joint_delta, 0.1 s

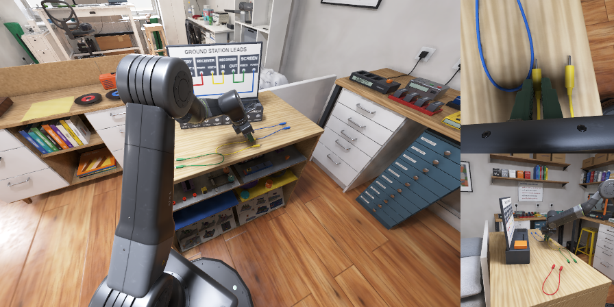R joints 74 47 71 -28 51 73, 98 -658 23, -29 -33 -90, -75 66 1, 10. Torso joints 356. Base. Head -60 45. Camera -129 -74 540, 36 -61 -71, -87 -50 0

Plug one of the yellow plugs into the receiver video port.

R489475513518485426490 B500500500
